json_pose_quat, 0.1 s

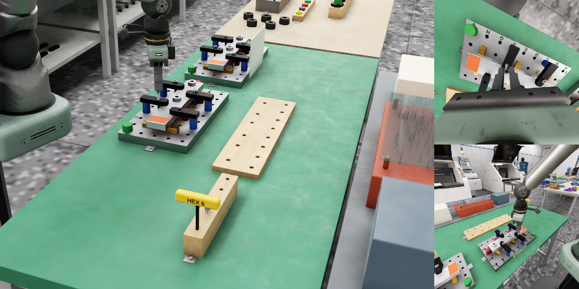R 291 -256 934, -1 -1 -100, 67 74 -1, 11. Base. Camera -693 -1235 1547, 68 53 -50, 63 -78 3
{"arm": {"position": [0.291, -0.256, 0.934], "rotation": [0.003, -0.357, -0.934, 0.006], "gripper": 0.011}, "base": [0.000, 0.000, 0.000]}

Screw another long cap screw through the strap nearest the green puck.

{"arm": {"position": [0.292, -0.256, 0.920], "rotation": [0.003, -0.358, -0.934, 0.006], "gripper": 0.000}}
